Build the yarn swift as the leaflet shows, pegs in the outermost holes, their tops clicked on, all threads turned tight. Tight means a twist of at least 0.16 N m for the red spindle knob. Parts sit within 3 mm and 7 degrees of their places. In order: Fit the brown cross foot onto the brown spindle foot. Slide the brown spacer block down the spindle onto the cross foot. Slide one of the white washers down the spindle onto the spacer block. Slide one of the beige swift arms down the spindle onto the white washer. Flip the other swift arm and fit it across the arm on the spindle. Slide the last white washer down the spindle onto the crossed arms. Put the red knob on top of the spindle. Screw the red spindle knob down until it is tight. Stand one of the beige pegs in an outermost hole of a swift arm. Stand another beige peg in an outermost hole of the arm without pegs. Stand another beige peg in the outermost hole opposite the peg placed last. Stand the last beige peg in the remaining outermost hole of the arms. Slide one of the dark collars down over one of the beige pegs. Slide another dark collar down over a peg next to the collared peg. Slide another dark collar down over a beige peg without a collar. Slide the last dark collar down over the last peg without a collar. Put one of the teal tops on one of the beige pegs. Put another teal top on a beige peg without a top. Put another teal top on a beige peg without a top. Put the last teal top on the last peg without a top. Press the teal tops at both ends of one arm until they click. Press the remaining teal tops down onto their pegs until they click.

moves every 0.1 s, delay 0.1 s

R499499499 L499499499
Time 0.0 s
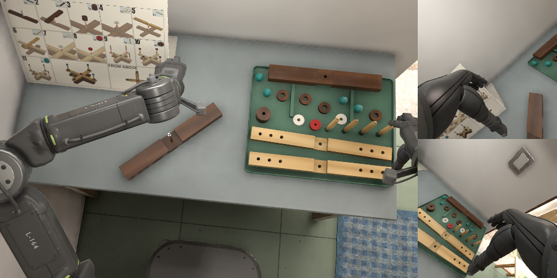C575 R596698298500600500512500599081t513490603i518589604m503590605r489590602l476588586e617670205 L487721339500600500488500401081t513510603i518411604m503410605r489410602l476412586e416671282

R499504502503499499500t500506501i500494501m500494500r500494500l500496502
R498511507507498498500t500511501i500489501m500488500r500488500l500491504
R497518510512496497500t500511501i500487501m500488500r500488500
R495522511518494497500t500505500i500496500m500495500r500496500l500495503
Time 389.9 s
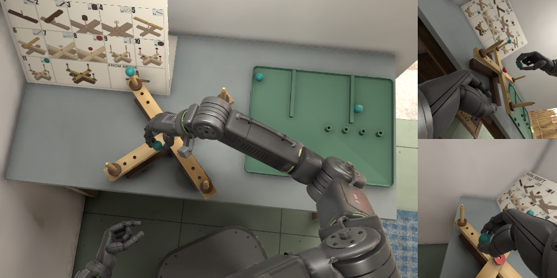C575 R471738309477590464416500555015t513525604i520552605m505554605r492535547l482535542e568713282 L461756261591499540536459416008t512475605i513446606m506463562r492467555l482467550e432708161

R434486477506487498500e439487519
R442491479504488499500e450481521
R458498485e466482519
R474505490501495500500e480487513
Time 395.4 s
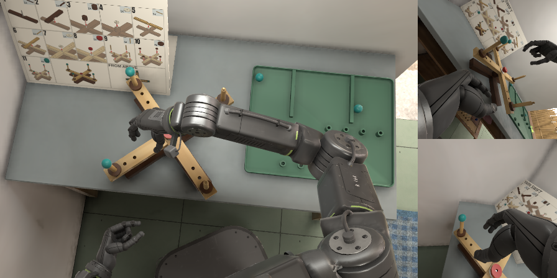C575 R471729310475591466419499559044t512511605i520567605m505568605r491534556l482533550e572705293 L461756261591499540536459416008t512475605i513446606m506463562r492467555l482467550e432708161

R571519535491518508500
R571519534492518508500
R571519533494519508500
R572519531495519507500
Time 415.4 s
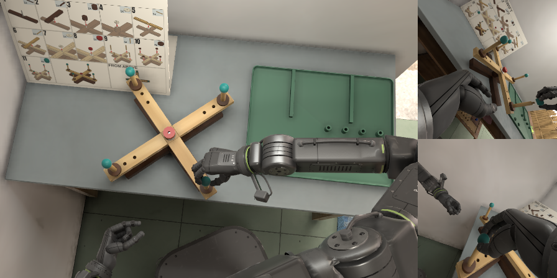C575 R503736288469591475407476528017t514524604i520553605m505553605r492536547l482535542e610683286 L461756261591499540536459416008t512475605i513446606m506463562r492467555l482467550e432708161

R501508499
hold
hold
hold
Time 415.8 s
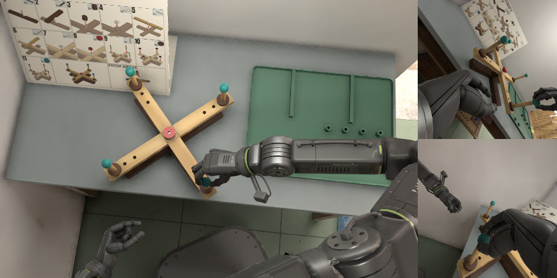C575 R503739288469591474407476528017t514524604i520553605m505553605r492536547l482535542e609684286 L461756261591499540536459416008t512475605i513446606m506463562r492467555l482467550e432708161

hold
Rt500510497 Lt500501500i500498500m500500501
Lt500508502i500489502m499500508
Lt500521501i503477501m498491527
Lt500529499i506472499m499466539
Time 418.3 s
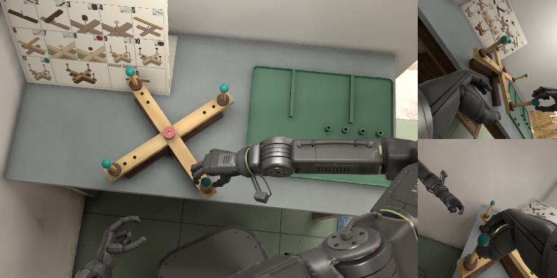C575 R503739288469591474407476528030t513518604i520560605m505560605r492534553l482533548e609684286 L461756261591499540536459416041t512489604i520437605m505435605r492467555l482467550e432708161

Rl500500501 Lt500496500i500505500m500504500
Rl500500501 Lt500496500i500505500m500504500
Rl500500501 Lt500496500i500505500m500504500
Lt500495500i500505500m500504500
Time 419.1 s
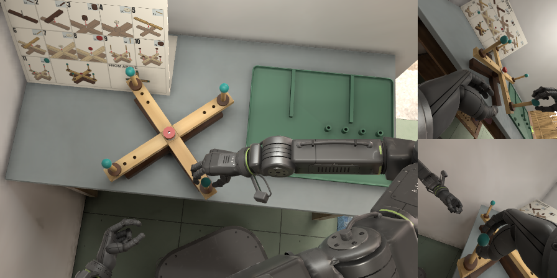C575 R503739288469591474407476528030t513518604i520560605m505560605r492534555l482533550e609684286 L461756261591499540536459416019t512479605i520449605m505445605r492467555l482467550e432708161

Lt500495500i500503500m500504500
Lt500495500m500504500
Lt500495500m500504500
Lt500495500m500503500
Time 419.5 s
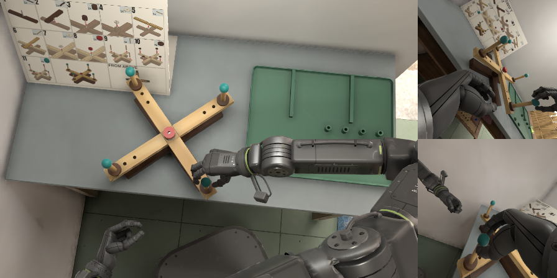C575 R503739288469591474407476528030t513518604i520560605m505560605r492534555l482533550e609684286 L461756261591499540536459416009t513473605i520453605m505450605r492467555l482467550e432708161

Lt501494498i499503499m500502499
Lt500499500i500501500m500501500
Lt500496498i500502499m500502499
R500495499 L500494499t501490496i499505498m500505498r500499498l500499498
R500482499 L500482499t502484494i498507497m500507497r500500497l501500498
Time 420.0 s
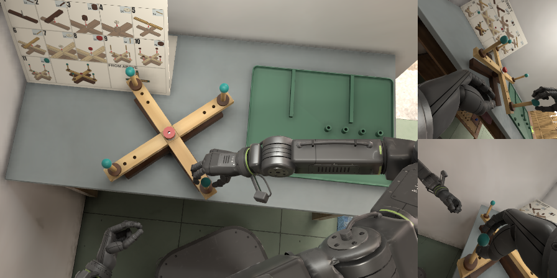C575 R503739288469591474407476528030t513518604i520560605m505560605r492534555l482533550e609684286 L461756261591499540536459416002t513468604i520454605m505453605r492467555l482467550e432708161

R499470500501497499500 L500465500l501500498
R499463499504492495500 L500448502500501501500t501496499i500502499m500501500r500500498l501500498
R498465498507486492500 L500437508500504503500t500507503i501497501m500496502r500500502l500500502
R498474498510482490500 L500436519500509508500r500500502l500500501
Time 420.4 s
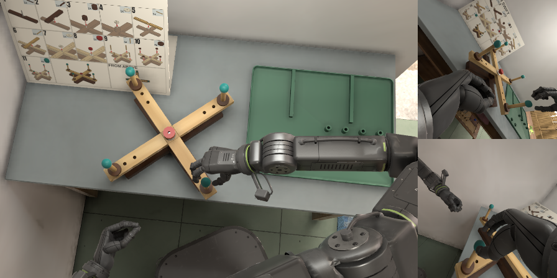C575 R503732288470592475406477525030t513518604i520560605m505560605r492534555l482533550e610681287 L461748261591500540537459417000t513462602i519456604m505456603r492467552l483467547e427704159

R498485498512479489500 L499444528500513511500l500500501e417455548
R498493498512478490500 L498460534500517514500r500500502l500500501e423458564
R498498498513478491500 L496475536499519515500e440466567
R499501498513478492500 L495486535500521516500l500500501e461478562
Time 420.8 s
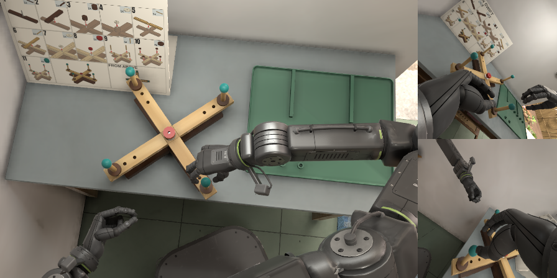C575 R503726288485597481401486503030t513518604i520560605m505560605r492534555l482533550e606680292 L461730268595508529530462413002t513468605i520453605m505453605r492467554l482467549e404692169

R500503497514478492500 L495492534500522516500e477491555
R500507496513479493500 L496496532501523516500e488501550
R500510497511483495500 L497498532502523515500
R500516498508488497500 L497498532502523515500
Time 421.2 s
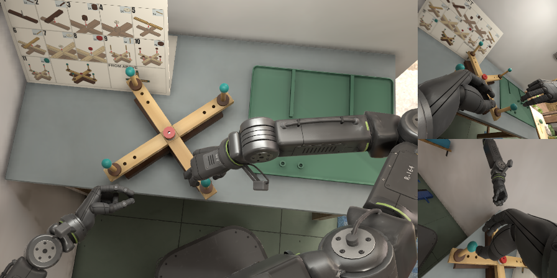C575 R503727288497600493402495479030t513518604i520560605m505560605r492534555l482533550e600681297 L460727278597524507515466407003t513468605i520453605m505453605r492467556l482467550e394687187

R500517499 L498498533503523514500
L499498533504523514500
R501507499 L500498532505523514500
L500498532506522514500
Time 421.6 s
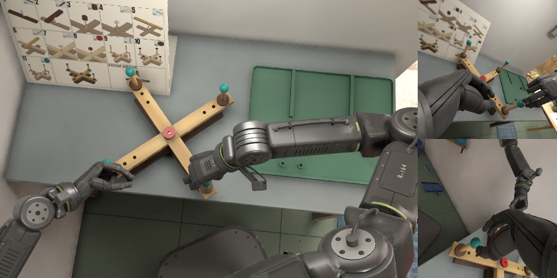C575 R502732287500600500405500469030t513518604i520560605m505560605r492534555l482533550e598683297 L459727288591538485497469405003t513468605i520453605m505453605r492467556l482467550e395691202

L500498533507522515500
L500498535508521515500
L500498537509521516500
L500497540510519516500
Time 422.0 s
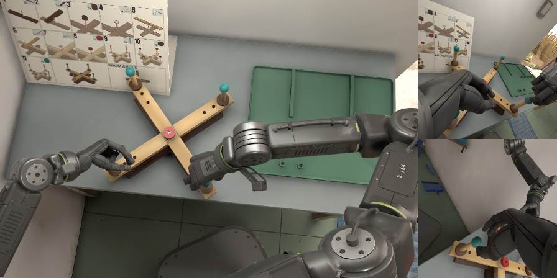C575 R503732288500600500405500469030t513518604i520560605m505560605r492534555l482533550e598683297 L458728297579552467478474406003t513468605i520453605m505453605r492467556l482467550e398692218

L500498543511516518500
L500497547513512519500
L500498549515508521500
L500498550515502522500e516483539
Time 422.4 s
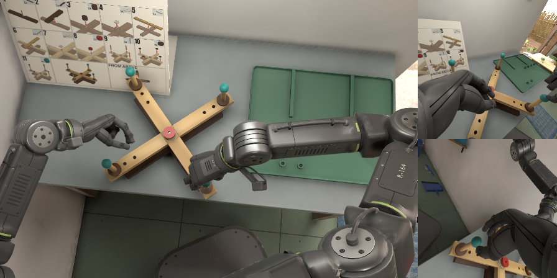C575 R503732288500600500405500469030t513518604i520560605m505560605r492534555l482533550e598683297 L458728310561569461465479409003t513468605i520453605m505453605r492467556l482467550e404690234

L499498550515497522500e514483534
L499498549515492522500
L499499547514489521500
L499499546513487521500
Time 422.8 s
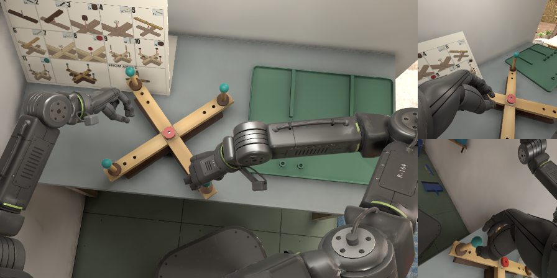C575 R503732288500600500405500469030t513518604i520560605m505560605r492534555l482533550e598683297 L457728327543586472468485406003t513468605i520453605m505453605r492467556l482467550e409685246

L499499547513487521500
L500499548512488522500
L500500548512490523500
L500502546511494522500
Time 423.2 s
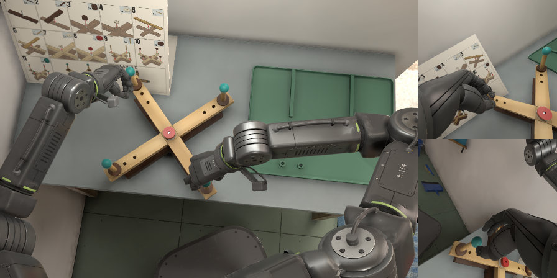C575 R503732288500600500405500469030t513518604i520560605m505560605r492534555l482533550e598683297 L456729342525596487483492402003t513468605i520453605m505453605r492467556l482467550e414682254

L500505540510497520500
L500509528507499515500
L500511517505500510500
hold
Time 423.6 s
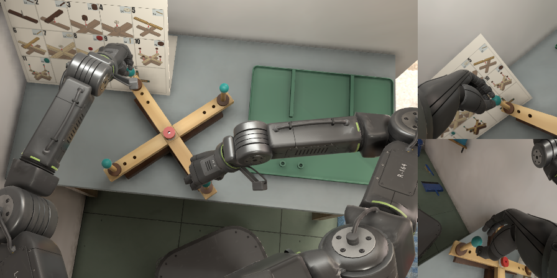C575 R503732288500600500405500469030t513518604i520560605m505560605r492534555l482533550e598683297 L455730356504600497489498401003t513468605i520453605m505453605r492467556l482467550e425679263

L500505502
hold
hold
hold
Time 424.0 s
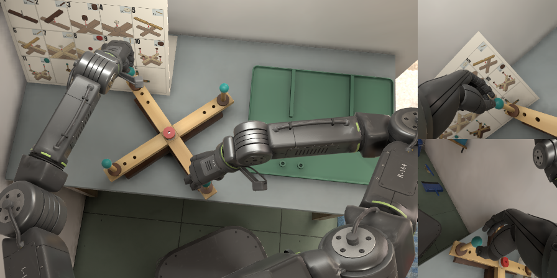C575 R503732288500600500405500469030t513518604i520560605m505560605r492534555l482533550e598683297 L455732358500600500489500401003t513468605i520453605m505453605r492467556l482467550e428679264

hold
hold
R499499498
hold
hold
R499500498
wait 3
Rt500501500i500499500m500498500
Rt500505500i500495500m500495500
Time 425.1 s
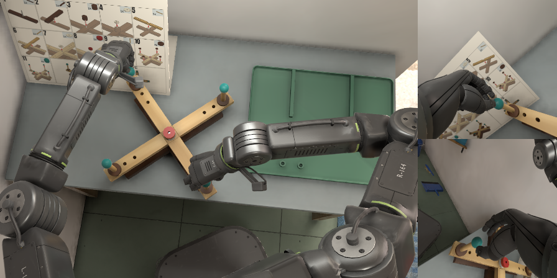C575 R503733287500600500405500469030t513518604i520560605m505560605r492534555l482533550e598684297 L455733358500600500489500401003t513468605i520453605m505453605r492467556l482467550e428679264

Rm500495500
Rt500504500i500495500m500495500
Rt500504500i500495500m500495500
Rt500504500i500495500m500495500
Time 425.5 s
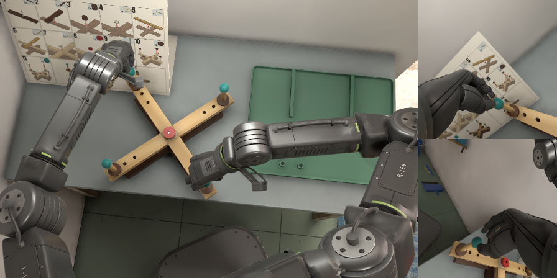C575 R503733287500600500405500469019t513523604i520555605m505554605r492534555l482533550e598684297 L455733358500600500489500401003t513468605i520453605m505453605r492467556l482467550e428679264

Rt500504500i500495500m500495500
Rt500504500i500495500m500495500
Rt499504500
Rt499504500
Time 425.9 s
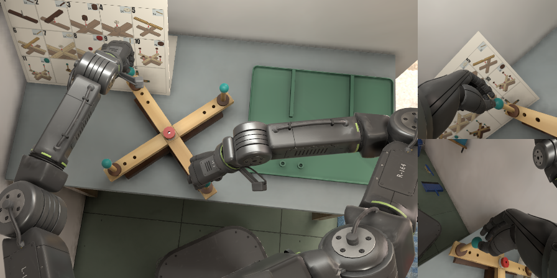C575 R503733287500600500405500469008t513528604i520549605m505548606r492534555l482533550e598684297 L455733358500600500489500401003t513468605i520453605m505453605r492467556l482467550e428679264

Rt500505499i499497499m500497499
Rt500501500i499500500m501500500
Rt500501500
R499500499m500501500 L500500497
R499502499 L499501497
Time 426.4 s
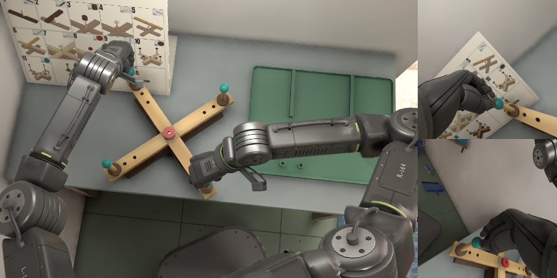C575 R503733287500600500405500469003t513531604i519547605m506547605r492534555l482533550e598684297 L455733358500600500489500401003t513468605i520453605m505453605r492467556l482467550e428679264

R499504499500499499500 L499503496
R499505498 L499505497
R499506498 L500506497
R499507498 L500507498
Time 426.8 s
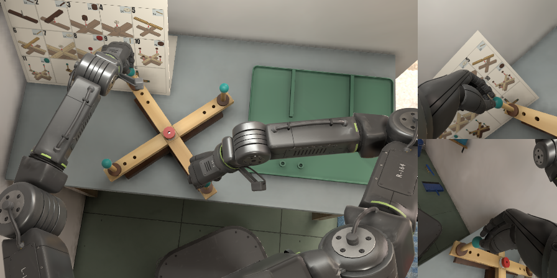C575 R502734287500600500405500468003t513532604i519547605m505547605r492534555l482533550e597684297 L455734357500600500489500401003t513468605i520453605m505453605r492467556l482467550e427680264

R500508499 L500506498
R500508499 L500506498
R500508499 L500507498
R500508499 L499508498
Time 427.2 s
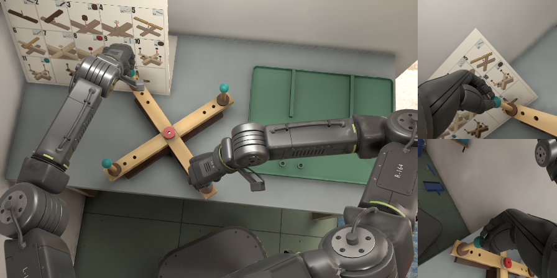C575 R502736287500600500405500468003t513532604i519547605m505547605r492534555l482533550e597685297 L455735357500600500489500401002t513468605i520453605m505454604r492467556l482467550e428680264

R500509500 L499509499
R500509500 L498510500m501497503
Lm501496503
L499509499m501495504
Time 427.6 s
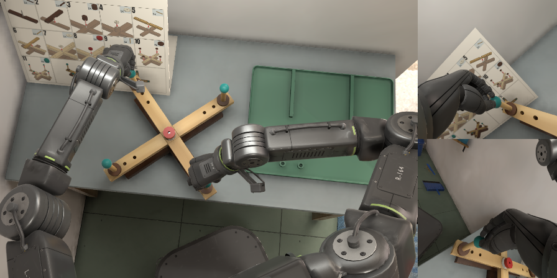C575 R502736287500600500405500468004t513531604i519547605m505548605r492534555l482533550e597685297 L455736357500600501489501401002t513469605i520453605m505456603r492467556l482467550e429681264

Lt499499499
Rm501498500 Lm500494505
Rm501497500 Lm500493505
Rt500501501 Lt499499500m500492505
Rt500499501i501501500m500498500 Lt500495499i500502500m500495504r500500499
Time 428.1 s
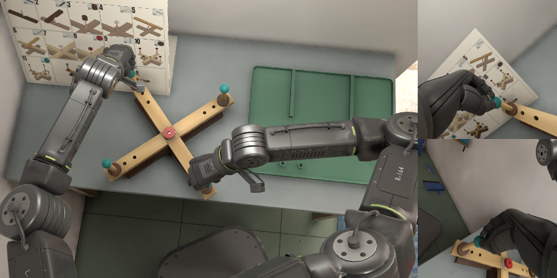C575 R502736287500600500405500468004t513531604i519547605m506549605r492534555l482533550e597685297 L455736357500600501489501401003t513470604i520453605m505456603r492467556l482467550e429681264

R501505500t499498500i500502500m500500499 L499507499t500496499i500501500m500496503
R501502501i500502500 L499503499t500499500i500499500m500495503
R501496501t499497500m499500499 L499498499t500501500i500497500m501494503r500500501
R500490500m499500500 L499491499t500502500i500497500
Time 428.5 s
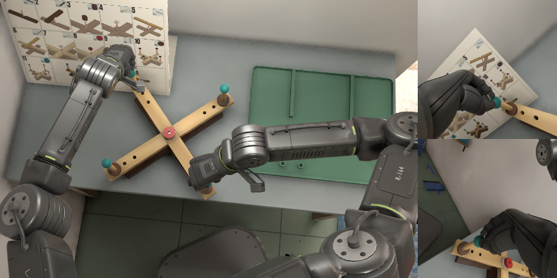C575 R502736287500600500405500468006t513531604i520549605m506549605r492534555l482533550e597685297 L455736357500600500489500401002t513469604i520453605m505456603r492467555l482467550e429681264

R500486499 L499487498500500499500m501494502e493492500
R500485497t500498501 L500484498m500496502
R500488497t501500500m500501500 L500487497m500499500
L500492497
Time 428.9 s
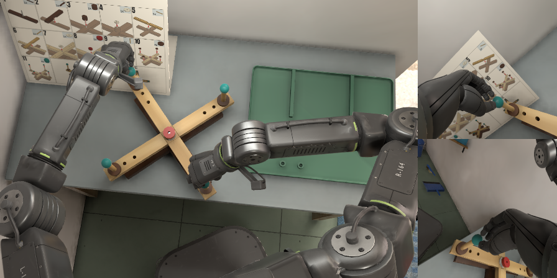C575 R502733288501600500405500468009t512528605i520549605m505549605r492534555l482533550e597684297 L455733358500600500489500401008t513471604i520451605m506449606r492467556l482467550e427679264

hold
Lm500501500
hold
hold
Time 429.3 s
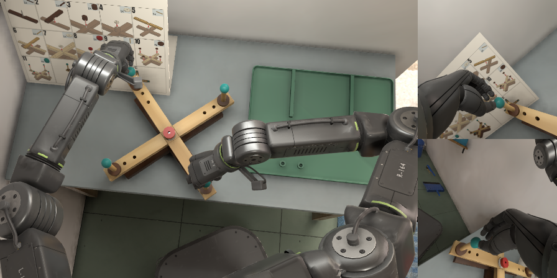C575 R502732288500600500405500468008t513529605i520549605m505550605r492534555l482533550e597683298 L455732357501600500489500401008t513471604i520451605m506450605r492467556l482467550e426678264

hold
R502499510500503500500t500502500i500498500m500499500 L498499487500503500500t500499500i500502500m500502500
R505498524500505500500t500504499 L495498474500505500500t500497499m500502499r500500499
R508498542500509500500t501513496i499494498m500495498r500500498l500500498 L491498456500509500500t501488496i499506498m499506497r500500498l500500499
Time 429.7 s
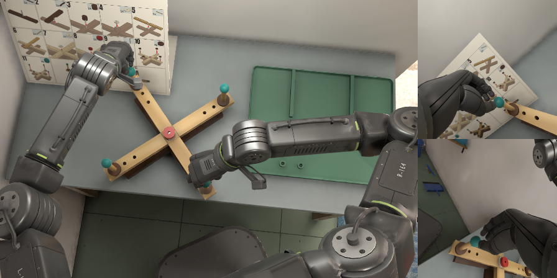C575 R503732289500600500405500469007t513530605i520549605m505549605r492534555l482533550e598683298 L455731356500600500487500401006t513470604i520451605m506451605r492467556l482467550e426678263

R511497554500512500500t500501500i500499500m501500500r500499500l500499500 L488497442500512500500t500499500i500501500m500501500r500499500l500500501
R512496563500514500500t500507498i499496499m500497499r500500499l500500499 L486497433500514500500t501493498i499504499m500504499r500499499l500500499
R513496567501515500500t499495502i501501501m500500502r500500501l500500501 L486496428499515500500t501487495i498507497m500507497r500500498l501500498
R514496569501515500500t500502499i500498499m500498499 L486497427499515500500t500503501i500499500m500499500r500500501l501500500e453496448
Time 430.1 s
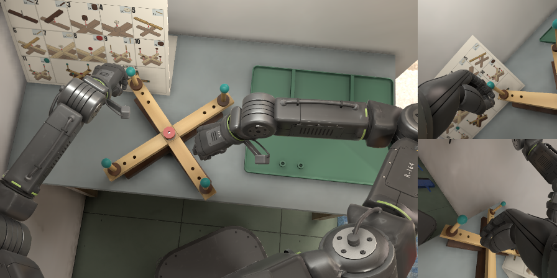C575 R506731305500600499402500481000t513536603i519545605m505547604r492534554l482533549e600679298 L451730340500600501476501403000t513464602i519455605m505456604r492466555l482467549e412681253

R514496569501515500500t500496502i501502501m500501501 L486497426499516500500i501497501m500496502l500500501
R515496570501516500500t500497501i500502500 L486497427499516499500t499506502i501498501
R514497569501515500500m500501501e491495509 L487498428499516499500
R513499564501514500500 L488500433498514499500
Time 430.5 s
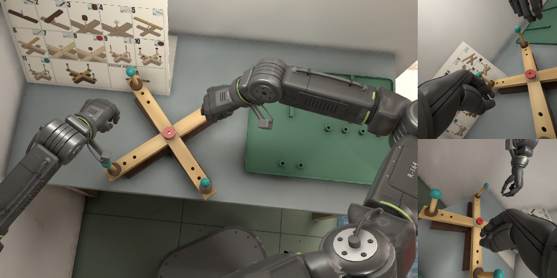C575 R510730327500600499400500497002t513533605i520547605m505547605r492534555l482533550e600677299 L447729318500600502460501408002t513468604i520453605m505453605r492466556l482467550e398679236

R511501556501512500500 L489502441498512500500
R509506540501509500500 L492506456498509500500
R506510526501506500500 L495510471499506500500
L498509484
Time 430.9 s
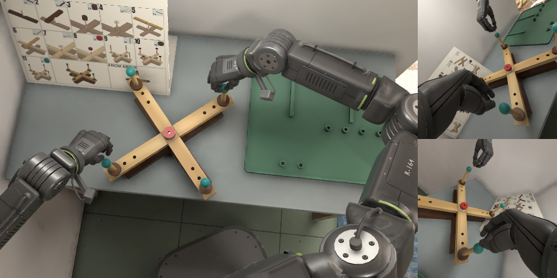C575 R514730344500600499400500509003t513532605i520547605m505547605r492534555l482533550e597676302 L444730301500600501449500414003t512468604i520453605m505453605r492466556l482467550e390676221

R502506505
hold
hold
hold
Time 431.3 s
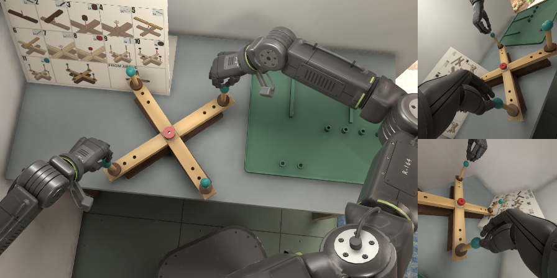C575 R514733346500600500401500511003t513532605i520547605m505547605r492534555l482533550e596677302 L443732299500600500448500415003t512468604i520453605m505453605r492466556l482467550e390676218

hold
R500501499 L500501499
R500502499500501500500 L500503499
R500504499 L500505500500500499500
R501505498500501499500 L499506500
R501506498 L499507500
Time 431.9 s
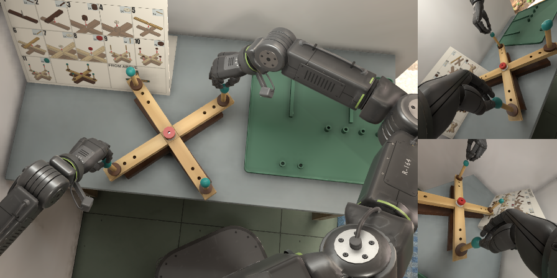C575 R514733346500600500401500511003t513532605i520547605m505547605r492534555l482533550e596678302 L443733299500600500448500415003t512468604i520453605m505453605r492466556l482467550e390677218

R501507498 L500507499
R500507499 L500507499500501500500
R500507499 L500508499
R500508498 L500508499
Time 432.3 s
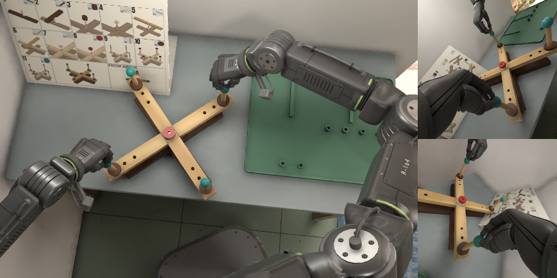C575 R514735346500600500401500512003t513532605i520547605m505547605r492534555l482533550e596678302 L443735299501600500448500415003t512468604i520453605m505453605r492466556l482467550e390677218

R500509498 L500510499
R500510499500500500500 L500510499
R500510499 L500510499m500496503
Lt501499500m500495504
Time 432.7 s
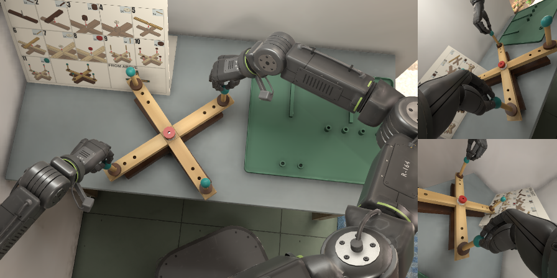C575 R514736346500600501401500512003t513532604i520547605m505547605r492534555l482533550e595679302 L443736299501600501447501415002t512469604i520453605m505456603r492466556l482467550e390678218

Ri501500501 Lm500494504
Rt499500500m500500501 Lm501493505
hold
Ri500499500 Lm501492506
Lt501499501m501491506
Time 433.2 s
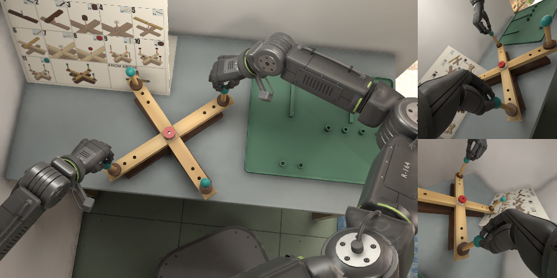C575 R514736346500600501401500512003t513531604i521548606m505547605r492534555l482533550e595679302 L443736299500600501447501415002t513469604i520453605m505456603r492466556l482467550e391678218

Rt500498500i499502499m500503501 Lt501501501i500497500m501488506
R501506499t500497500 L499506499t501502500m501487506
R501502499m501504502 L499502499i500498500m500486506
R501496499t499497501i500502500 L500496499t500504500m500486506
R501489500t499497501i500501500 L500490499m500487505
